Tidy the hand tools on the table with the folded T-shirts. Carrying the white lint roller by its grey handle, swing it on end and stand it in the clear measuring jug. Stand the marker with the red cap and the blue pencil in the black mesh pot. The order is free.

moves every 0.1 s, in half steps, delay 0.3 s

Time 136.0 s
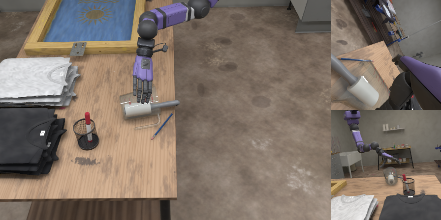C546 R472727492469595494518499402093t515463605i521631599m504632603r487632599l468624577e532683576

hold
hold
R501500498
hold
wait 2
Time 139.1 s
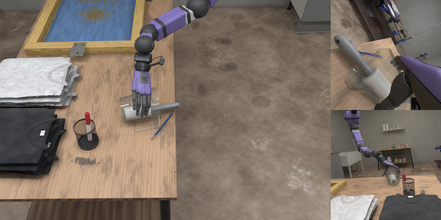C546 R471743491469595494520500402093t515473612i521621607m504623610r488620610l471615588e533683575

Rt500503502i500497502m500498501r500499501l500499501
Rr500499501
R500500500i500496502m500499501r500499501l500499501
Rt500502501
R501500498
R502500496m500499500r500499500
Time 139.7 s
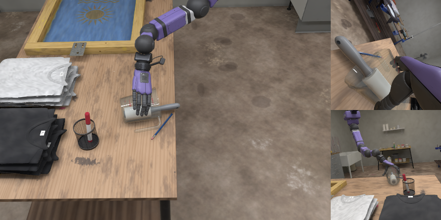C546 R471743491469595494520500402093t515476613i521621608m504621612r488618612l471613590e533683575

R501500494
hold
hold
hold
R500496500
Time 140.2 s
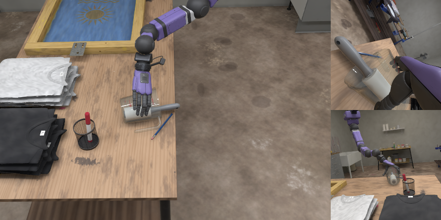C546 R471743490469595494520501402093t515475613i521620608m504620612r488617612l471612590e533683574

R500492500
R500486500
R500484500
R500488500t500503501
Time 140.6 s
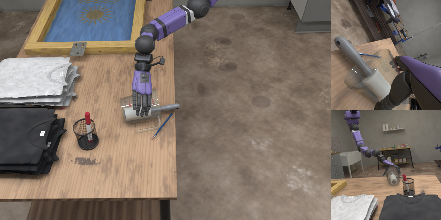C546 R471742490469595494520501402093t515476614i521619608m504620612r488617612l471612590e533683574

Rt500503502i500499501m500500501
Rt500504502i500498501
Rt500504502i500497502m500499501r500500501l500499501
Rt500506503i500495503m500496502r500498502l500498502
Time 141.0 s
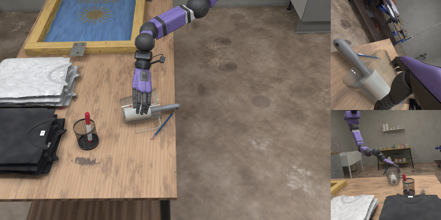C546 R471740490469595494520500402093t516480618i521617609m504620612r488617612l471612590e533683574

Rt500507503i500495503m500495503r500496503l500497503
Rt500501500i500498502m500498502
Rt500498499
Rt500498499i500498502m500499501r500498501l500498501
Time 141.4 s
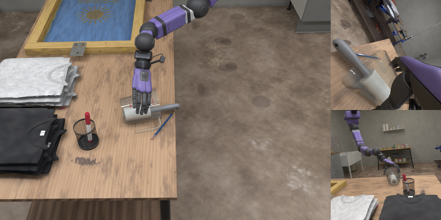C546 R471740490469595494520500402093t515486620i521615611m504617615r488615614l471610592e533683574

Rt500501500i500496502l500498502
Rm500497502r500497501l500497502
Rt500502501i500495503m500497502r500497502
Rt500502500i500496502l500498501
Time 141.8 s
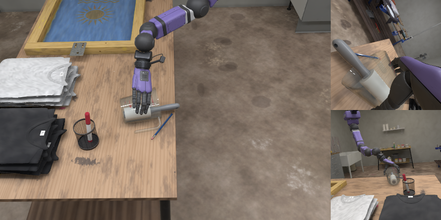C546 R471740490469595494520500402093t515486619i521614613m504615616r488612616l471607594e533683574

Rt500502500i500496502l500499501
Rt500502500i500495502m500498501r500498501l500498501
R499500502t500503501
R499496502t500505501i500495502m500498501l500498501
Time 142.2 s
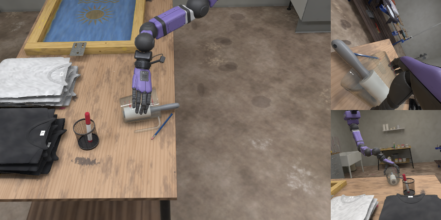C546 R471740490469595494520500402093t515487619i521612614m504612618r488609618l471605596e533683574

R500490500t501506502i500494503m500498501
R500486500t501507502r499499501
R500484500t500509502i500493503m500498501
R498488499t499511502i500492503m500497501r500498501l500499501
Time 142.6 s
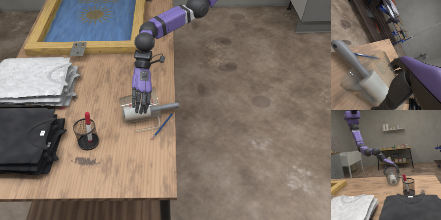C546 R471739491470595494520500402093t515488619i521611614m504610619r488608618l472603597e533683574

R500492500t499512502i500491503m500497501
Rt499513503i499490504m500496502r500498500
Rt500514503i499489504l500499501
Rt500516502i499488504m500495501r500499500
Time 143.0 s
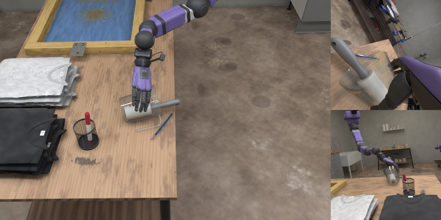C546 R471737491469595494520501402093t515490620i522611615m504609620r488606619l471602598e532683574

R499504497t501520503i499488504m500495501r500498500l500498501
R499514497t500517503i499489504r500499500
R498514499t500507501i500495502m500498501l500501500
R499508502t500499500i500501500m500501500r500502500l500502499
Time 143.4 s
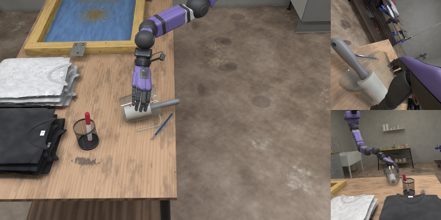C546 R471737491469595494520501402093t516490621i522610616m505608621r487604619l471601599e532683574

R501506503t500498499i500502499m500502499r500503500l500503498
Rt499496498i500502498m500503498r500504499l500504497
Rt500496497i500503497m501504497r500504498l500504497
Rt499491496i500506495m501507495r500511493l501507495
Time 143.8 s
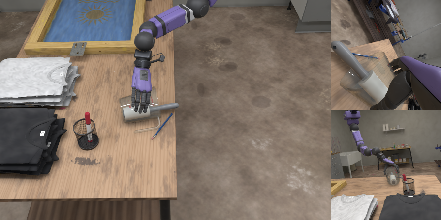C546 R471739490469595494520500402093t515488621i522613615m504610620r487606619l471603598e533683574

Rt501492497i500504497m500505497l500506495
Rt499494497i500501499r500508495l500506495
Ri500498501m499501500r500502498
Rt500499499
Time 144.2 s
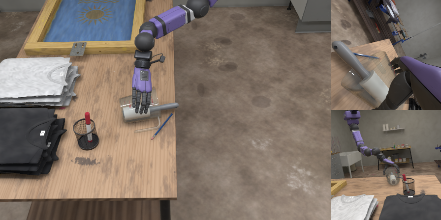C546 R471739491469595494520500402093t515480617i522618610m505616616r487615614l472609593e533683574

R500506500
R501514503
R503514504
hold
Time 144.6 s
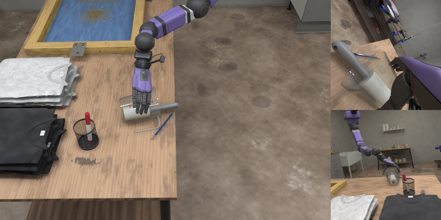C546 R471740491469595494520500402093t515477616i522616611m504617616r487617612l472613590e533683574

hold
R500502500t500502501i501500500m500497502r500499501l500498502
Rt500505502m500495503r500496503l500496504
Rm500495503
Rt500504502m500499500r500495503l500495503
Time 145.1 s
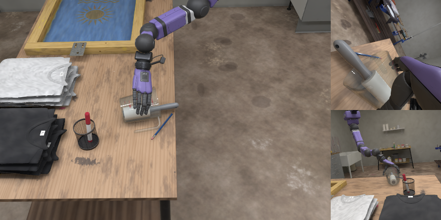C546 R471741491469595494520500402093t515478616i521617611m504617616r487617612l472612590e533684575

Rm500500499r500495503l500496503
Rr500496503l500496503
Ri500499501m500499501r500500501l500501500
Rt500507502i500495503m500496502
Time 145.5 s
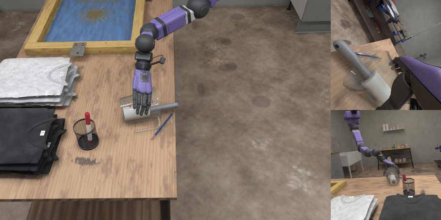C546 R471741491469595494520500402093t515482618i521617610m504615617r487612615l472607595e533683575

Rt501519504i499490504m500492502r500500499
Rt502530504i499485505m500489502
hold
Rt501527503i500484506m501489503r500499501l500498501
